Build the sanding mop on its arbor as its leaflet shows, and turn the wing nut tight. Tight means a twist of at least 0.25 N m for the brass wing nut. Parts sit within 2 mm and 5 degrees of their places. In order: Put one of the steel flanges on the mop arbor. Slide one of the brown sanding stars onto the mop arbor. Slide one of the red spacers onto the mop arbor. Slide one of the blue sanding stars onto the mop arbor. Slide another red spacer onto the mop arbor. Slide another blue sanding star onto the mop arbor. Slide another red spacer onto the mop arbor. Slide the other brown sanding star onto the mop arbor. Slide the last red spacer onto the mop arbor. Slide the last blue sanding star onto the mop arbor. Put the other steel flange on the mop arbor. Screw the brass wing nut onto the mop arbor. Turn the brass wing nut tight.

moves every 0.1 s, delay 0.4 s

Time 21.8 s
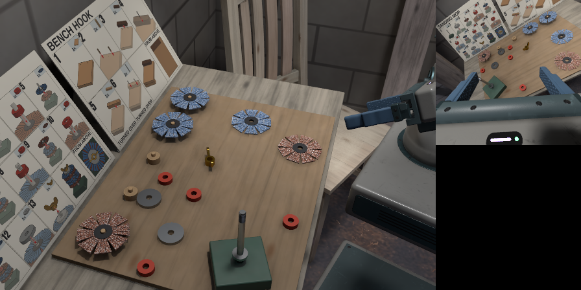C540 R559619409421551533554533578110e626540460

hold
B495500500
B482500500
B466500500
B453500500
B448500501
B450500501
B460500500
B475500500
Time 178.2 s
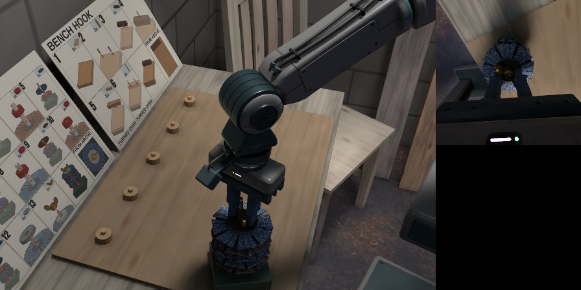C540 R512654383500600500419500558039e588565417

R500499501
R500495500
R500488500
R501478500
R502469501
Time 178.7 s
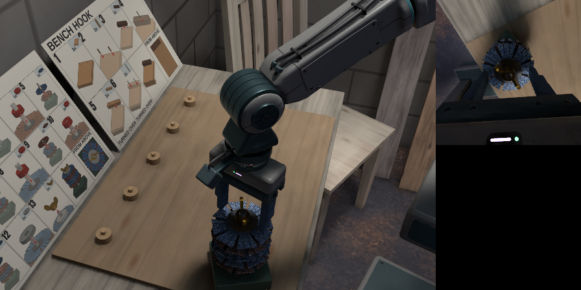C540 R512654383500600500419500559072e588564417

R507462503
R513459506
R517462507
R518470508
R515481506
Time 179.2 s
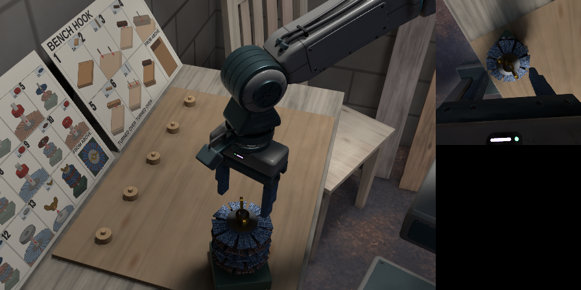C540 R513643383500600500419500559072e590562418

R510488504
R505494502
hold
hold
hold
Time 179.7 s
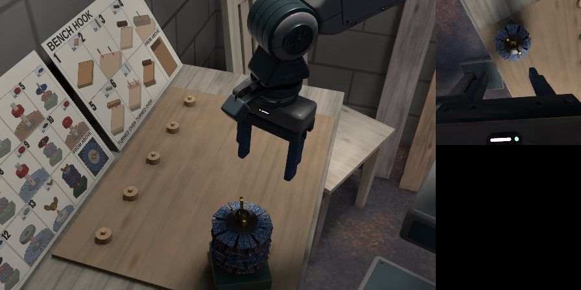C540 R521627386499600500419499559072e600555422

hold
hold
hold
hold
hold
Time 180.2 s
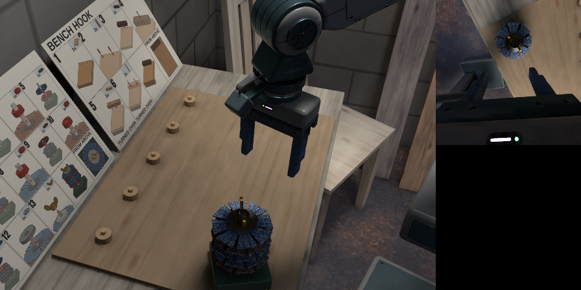C540 R521626386500600500419500559072e602554422

hold
hold
hold
hold
hold
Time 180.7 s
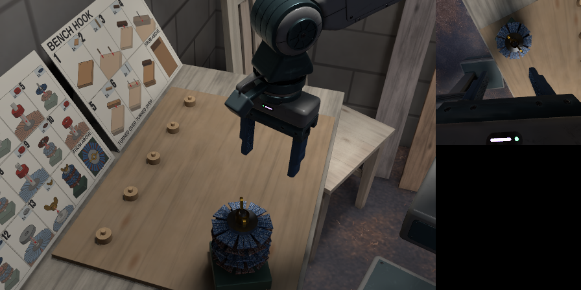C540 R521626386500600500419500559072e601554422

done
